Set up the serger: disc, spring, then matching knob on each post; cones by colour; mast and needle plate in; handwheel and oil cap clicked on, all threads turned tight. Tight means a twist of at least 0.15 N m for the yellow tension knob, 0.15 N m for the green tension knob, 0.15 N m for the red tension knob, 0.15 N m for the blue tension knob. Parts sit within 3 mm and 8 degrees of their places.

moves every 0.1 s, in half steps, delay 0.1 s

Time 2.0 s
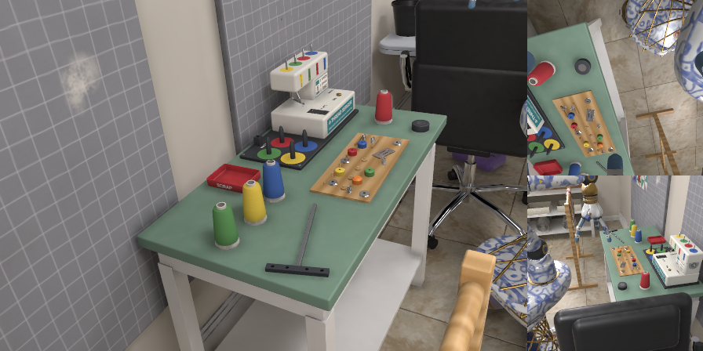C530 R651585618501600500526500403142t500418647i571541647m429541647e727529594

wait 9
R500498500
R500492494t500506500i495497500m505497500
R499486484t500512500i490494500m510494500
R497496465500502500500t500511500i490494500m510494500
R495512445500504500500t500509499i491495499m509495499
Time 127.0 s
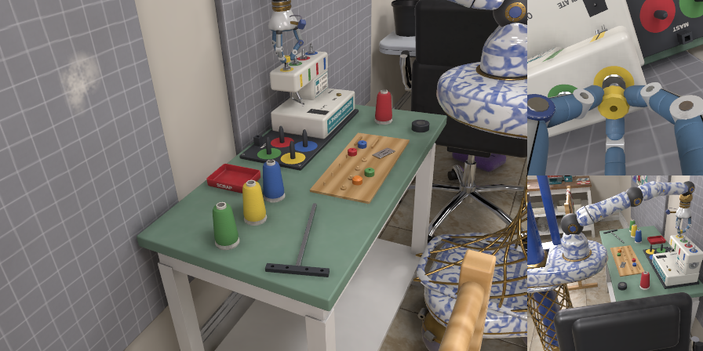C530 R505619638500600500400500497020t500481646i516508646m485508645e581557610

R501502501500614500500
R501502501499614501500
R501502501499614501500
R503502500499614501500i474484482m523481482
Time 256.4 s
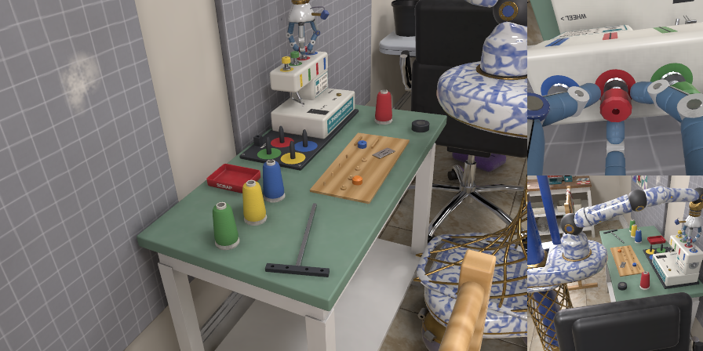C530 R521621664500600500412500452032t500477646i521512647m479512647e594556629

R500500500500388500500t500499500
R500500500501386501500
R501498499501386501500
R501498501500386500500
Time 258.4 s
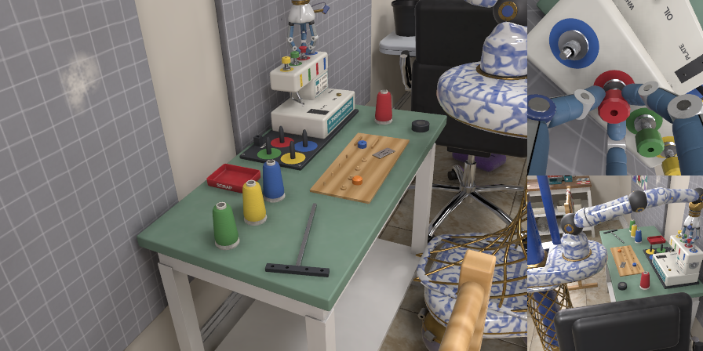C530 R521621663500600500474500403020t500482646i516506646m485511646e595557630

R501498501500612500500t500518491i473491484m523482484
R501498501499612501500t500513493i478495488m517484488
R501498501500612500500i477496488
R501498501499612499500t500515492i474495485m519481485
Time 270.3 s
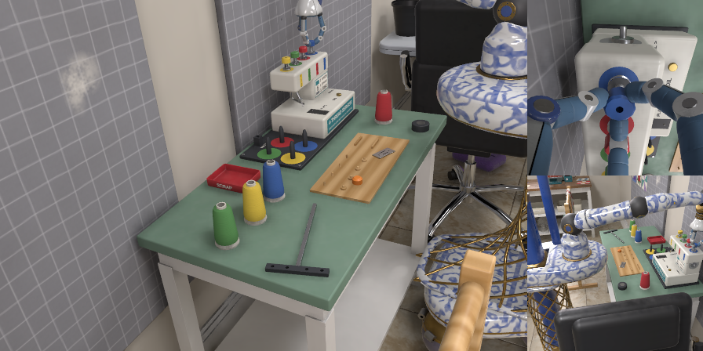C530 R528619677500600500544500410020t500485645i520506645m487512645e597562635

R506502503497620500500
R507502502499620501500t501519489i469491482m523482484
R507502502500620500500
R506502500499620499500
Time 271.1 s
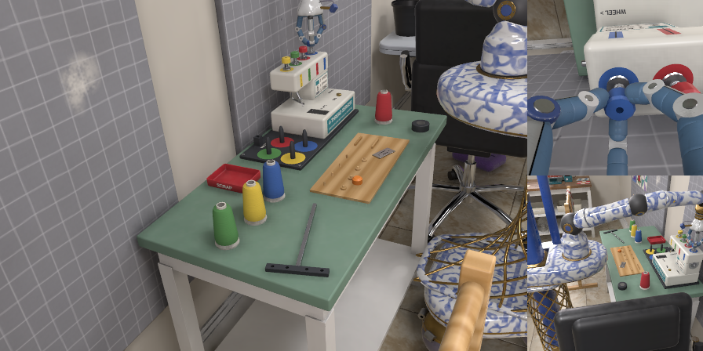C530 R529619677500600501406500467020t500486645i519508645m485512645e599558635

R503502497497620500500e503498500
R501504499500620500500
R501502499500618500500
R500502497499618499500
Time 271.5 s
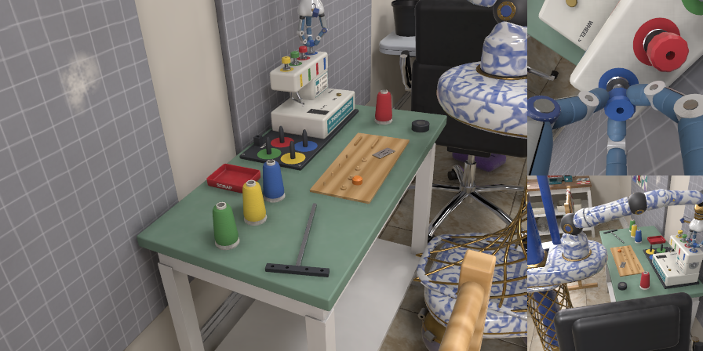C530 R530619676500600501419500559020t500485645i518510645m485510645e599556634

R500504500497620500500
R500504500500620500500t501518490i471486481
R500502500500620500500
R500502500500612500500t501518490i473485482m527488483
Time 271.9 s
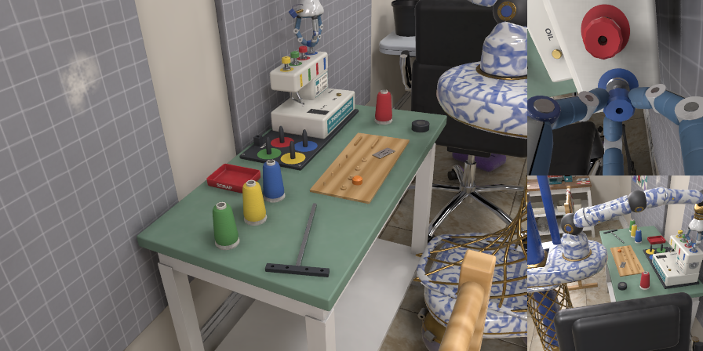C530 R529619675500600500481500598019t500486645i516513645m483507645e598555633

R501502501500572500500e499504501
hold
hold
Rt501519490i473484482m528489483
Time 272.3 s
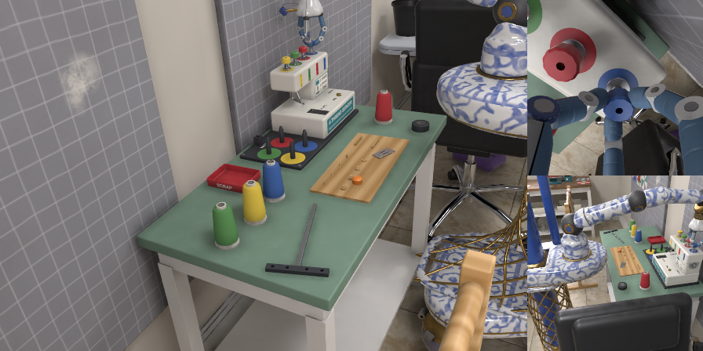C530 R528619675500600501534500594019t500485645i516512645m483507645e598555632

R500500500500500500500
hold
hold
Rt501519489i473484481m528490482
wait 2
Ri473483481m529490482
hold
Rt501518490i475483482m527489483
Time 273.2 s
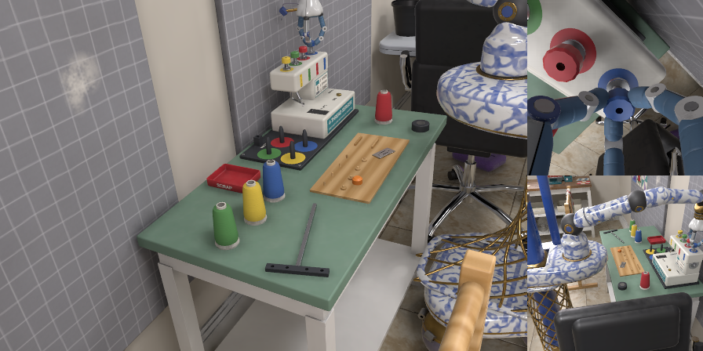C530 R528619675500600501534500594019t500485645i516512645m484508645e597556632

R500500500500502500500t500509496i487491493m514495494
R503502500t500499500i499500500m500499500
R503504500500498500500i500501500m499500500
R503504503499488499500t500499500i501501500m499501500
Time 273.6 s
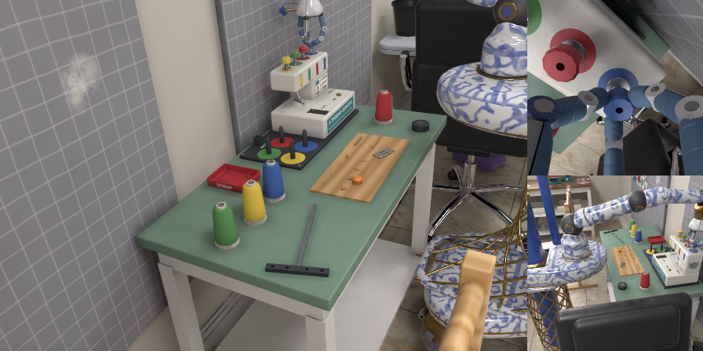C530 R528619675500600501535499594021t500484646i518512646m483508646e598555632

R501502504499458499500t500499500m498501500
R500502503500418500500t500497500i501501500m497502500
R501500501501392501500t500498499
R500498503501384501500
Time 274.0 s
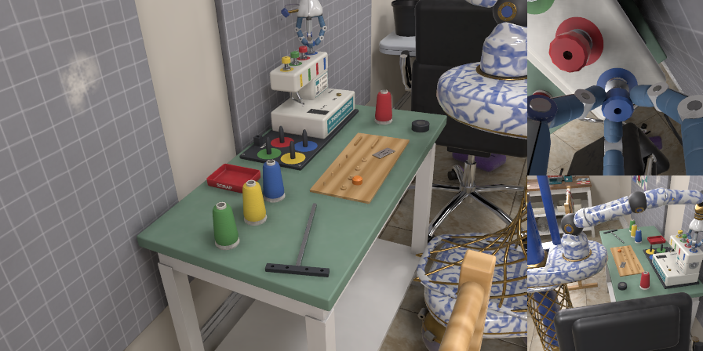C530 R529620676500600500505500600026t500481646i519513646m481509646e597557633

R500498503500382500500m501500500
R500500503500382500500i499500500
R500500500500382500500i498499499
R500500500501382499500
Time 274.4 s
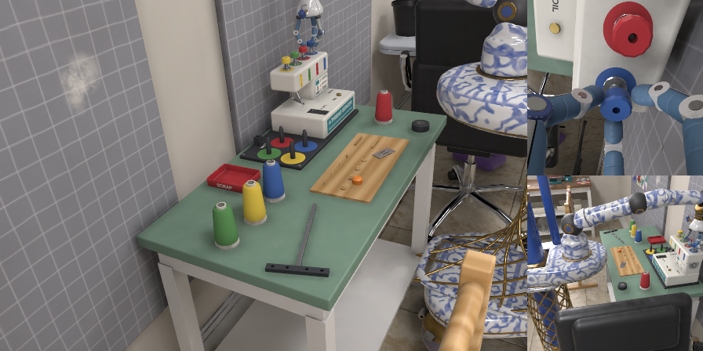C530 R529620676500600500428500570028t500480645i520514646m480510646e598558634

R500500500501382499500t500501500e504512507
R500500500500382500500
R501500501500382500500
R499500499501382501500
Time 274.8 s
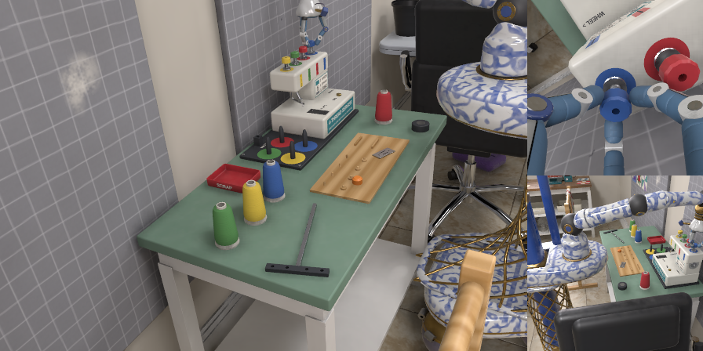C530 R529620677500600500400500492027t500480645i518513645m480510646e598559635

R499500499501382501500i499499500
R500498500500382500500
R500500500501382499500
R500500500503382500500
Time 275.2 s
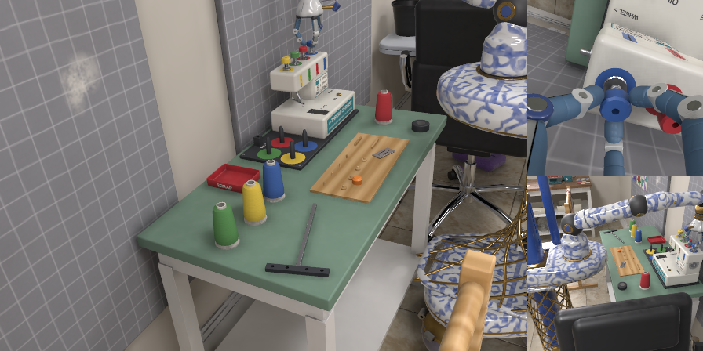C530 R529620676500600500441500419026t500480646i518513645m480510646e599560635

R500500500501382501500
R500498500500384500500
R500498500500384500500
R499500499500382500500t500501500e504508504
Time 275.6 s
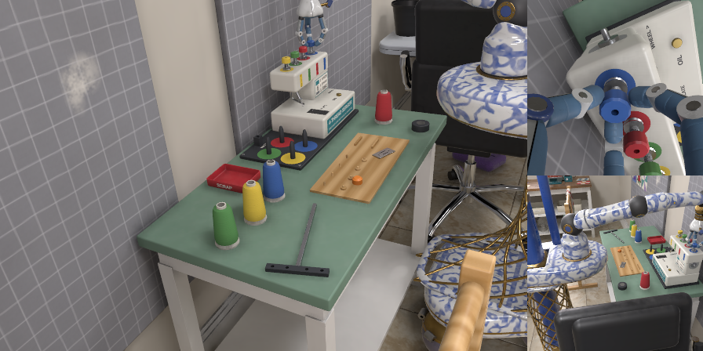C530 R529620677500600500521500402026t500480646i517512645m480510646e599561636

R501500499500410500500
R500500500501458501500
Rt500502499
R500498500500500500500
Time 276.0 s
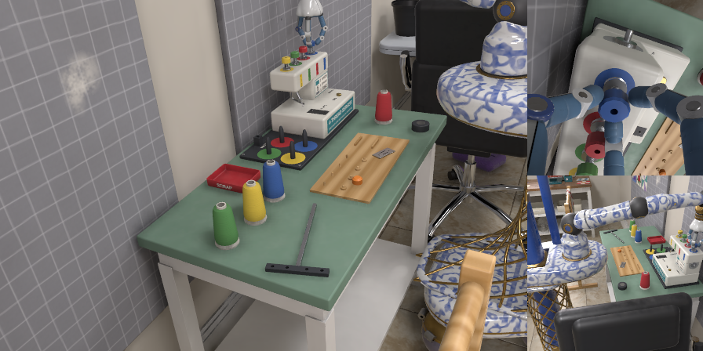C530 R529620677500600500574500432026t500480646i517512645m480510646e599561637

hold
hold
Rt500499501i504500502m500502501
R501500499500502500500t500498501i500498502m503500501
R501500499500506500500i499497501
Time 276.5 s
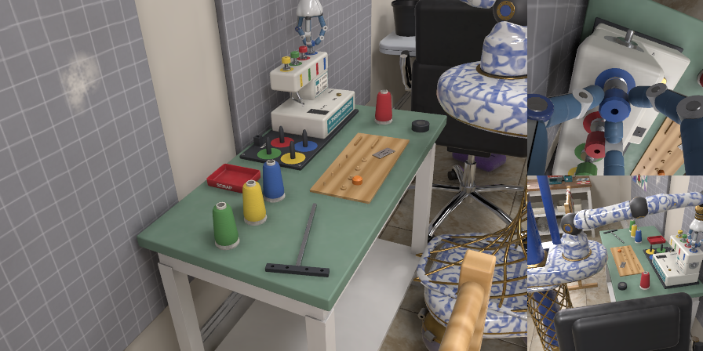C530 R529620677500600500574500432027t500480646i518512645m480510646e599562637

R500500500500514500500i496497500m504498500
R500498500500528500500i495497500m505497500
R500500500500562500500i499500500m501499500
R500500500500596500500t500509497i489494494m511493494
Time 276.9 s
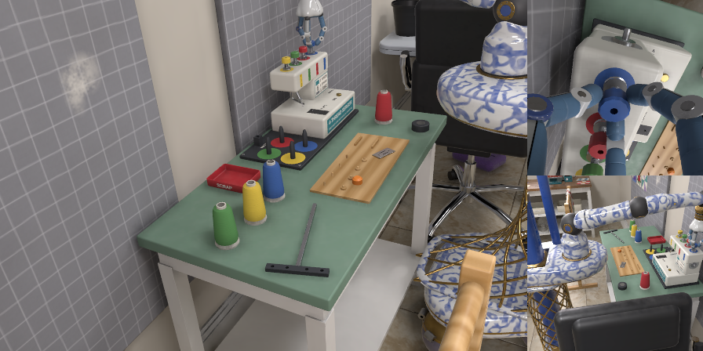C530 R529620676500600500566500425025t500478647i517510647m483510647e599561637

R500500500500612500500t500518492i479488486m521486486
R499500501500616500500t500523488i472484480m528482479e497502497
R501498501499616499500i473485481
R501498501497616500500
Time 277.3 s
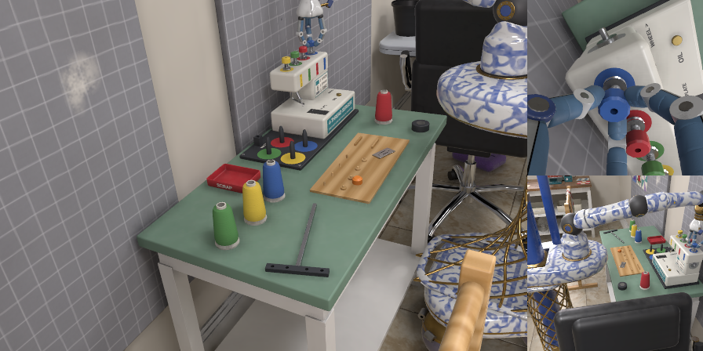C530 R529620676500600500497500400020t500481646i515509646m486511646e599560636

R501498501500616500500
R501498501500616500500m525481481
R501498501500616500500
R501498501499616501500
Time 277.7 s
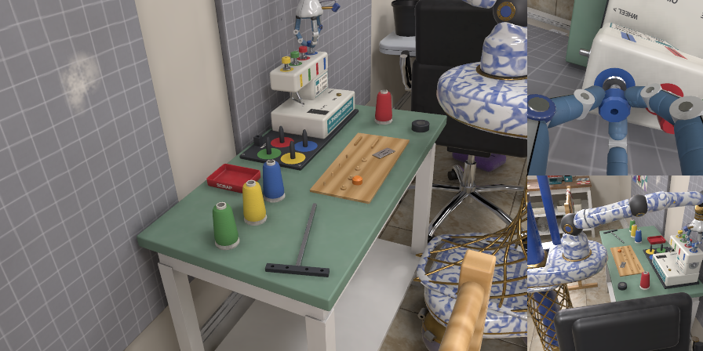C530 R528620676500600500424500435020t500482646i515509646m486511646e599559635

R501498501497616500500
R501498501499616499500e500504497
R501498501500616500500
R503498500500616500500
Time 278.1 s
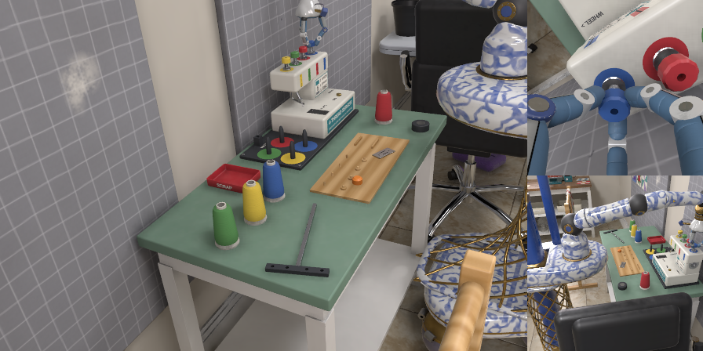C530 R528620676500600500401500513020t500481646i515509646m486511646e598559634

R503498500499616501500
R503498500499616501500
R503498500500616500500
R503498500499616499500
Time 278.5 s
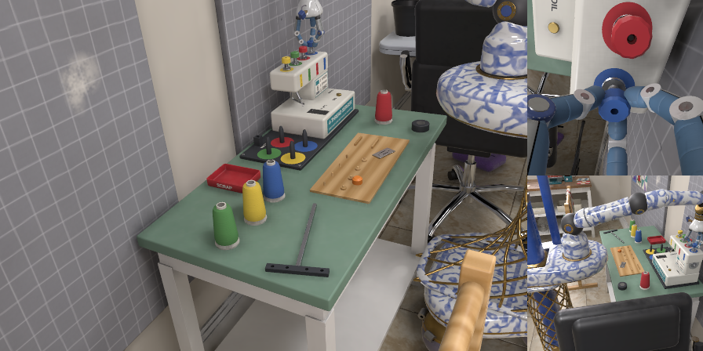C530 R528620676500600500444500583020t500482646i515509646m486511646e598557634

R503498500499616501500
R503498500499610501500
R503498500500570500500
hold
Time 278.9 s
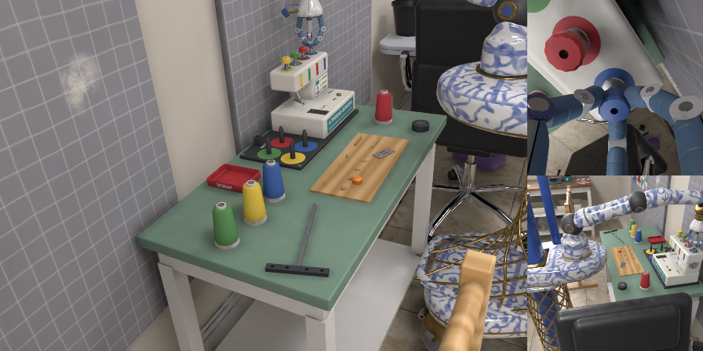C530 R529620677499600500522500598020t500481646i515509646m486511646e597556632

R501498499500504500500
hold
hold
R501498499500502500500t500516492i479488487m519485487
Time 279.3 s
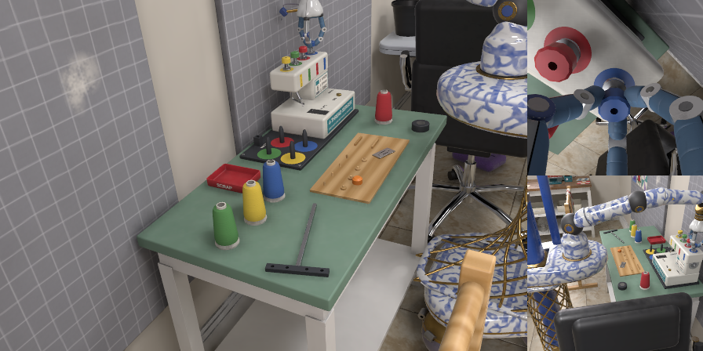C530 R529620677500600500534500594020t500481646i515509646m486511646e597556632

Rt500506498i492496497m507495497
R501498499500494500500t500499500i501500500m499500500
R501498499500478500500t500499500i501501500m499501500e501508507
R500500500500442500500t500499499i501501499m499501499
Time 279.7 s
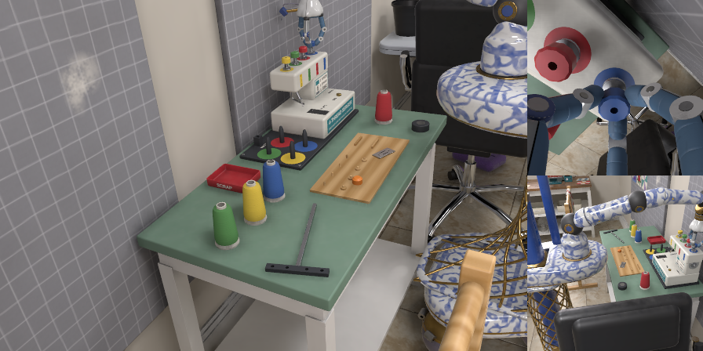C530 R529620677500600500534500594022t500480646i516509647m485511647e597556632

R500500500500404500500t500498499i501500499m499501499
R500500500501386499500t500497500i502500500m498501500
R501500499501382499500t500498500i502500500
R501500499500382500500t500500501i501500500
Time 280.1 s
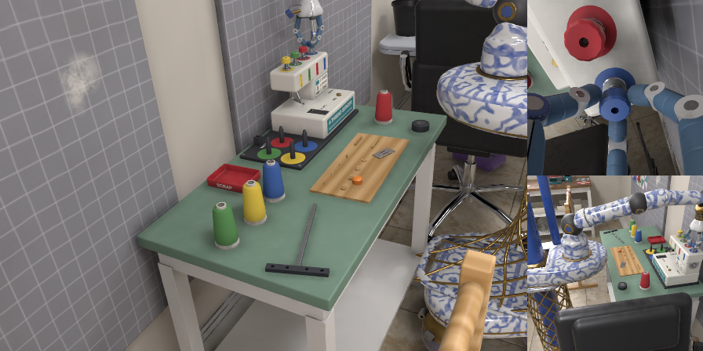C530 R529620676500600500475500597027t500477646i518511646m483513646e597558633

R500500500500382500500i502501500m497500500
R500500500500382500500
R500500500500382500500
R500498500501384501500t500499500m498500500
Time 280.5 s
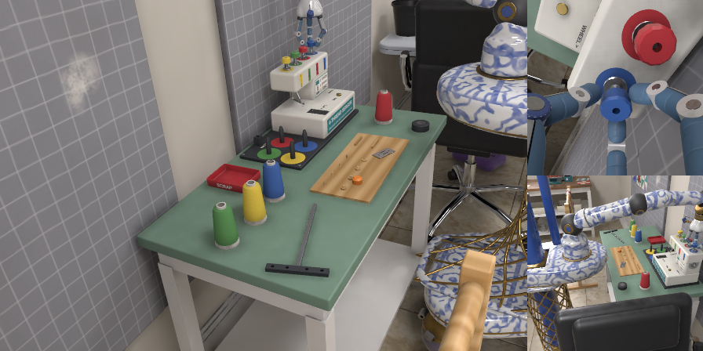C530 R529620676500600500411500545030t500477647i520512646m481513646e598559634

R500498500501384501500e505506511
R500498500500382500500
R500500500500382500500t500499500
R499500499503382500500
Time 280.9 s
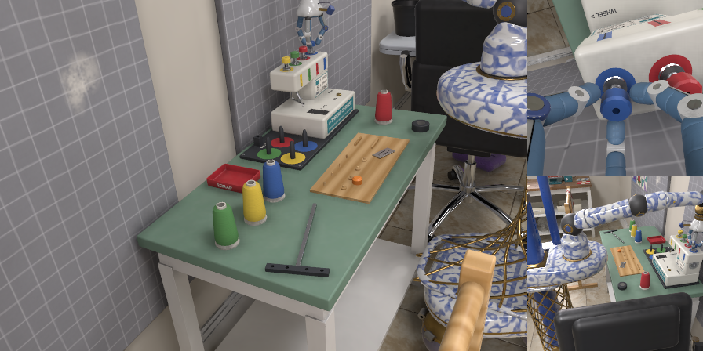C530 R529620677500600500407500463032t500476647i521512646m479513646e599560635

R501500499503382500500
R501500501500382500500
R500500500500382500500
R500500500501382501500
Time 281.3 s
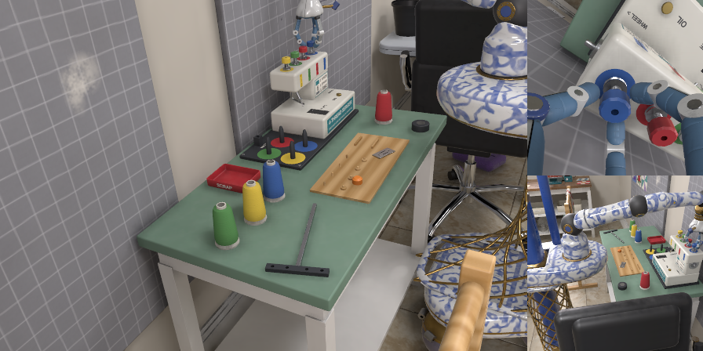C530 R529620676500600500467500406032t500476647i521512646m479513646e599560636

R501498499501382501500
R500498500500384500500
R500500500501390499500e500512503
R500500500503430500500
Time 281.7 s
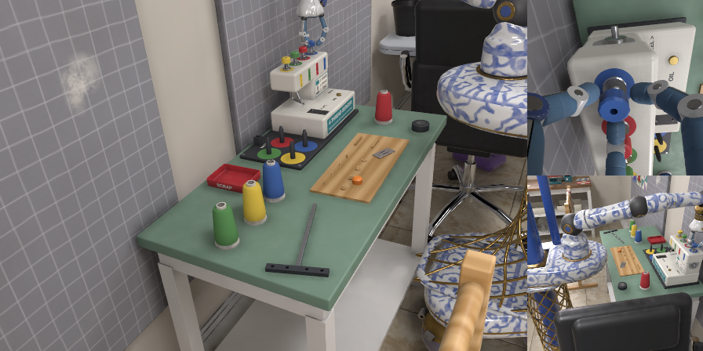C530 R529620676500600500549500413032t500476647i521512646m479513646e599561636

R500500500501472501500
hold
hold
R501500501500504500500t500503500i498499500m501499500
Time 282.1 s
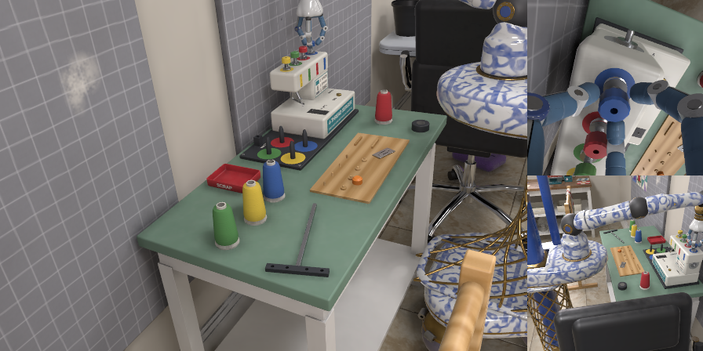C530 R529620676500600500574500433032t500476647i521512646m479513646e600562637

R501498501500506500500t500505500i496498500m503497500
R500498500500514500500t500505500
R500500500499530499500t500505500i496498500m503498500
R500500500499564499500t500499500i496498500m504498500
